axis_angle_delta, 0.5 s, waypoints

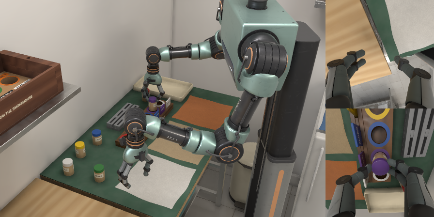R 381 -440 98, 0 0 -100, 89 -45 0, 31, tips 0 -24 145, 12 24 146, -12 25 147. L 449 224 179, 0 0 -100, -80 -61 0, 66, tips 0 42 146, 12 -41 146, -12 -41 146. Base. Camera 410 1232 1106, -4 -84 -54, -100 4 2

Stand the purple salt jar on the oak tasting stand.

right position: 0.1 -0.1 -0.6; rotation: -0.54 -0.84 -0.06 0.4; gripper: 1.7; thumb: 0.0 1.6 -0.6; index: 0.0 -1.3 -0.4; middle: 0.0 -1.3 -0.4
left position: 0.0 0.0 0.0; gripper: 6.5; index: 0.0 -0.1 0.0; middle: 0.0 -0.1 0.0
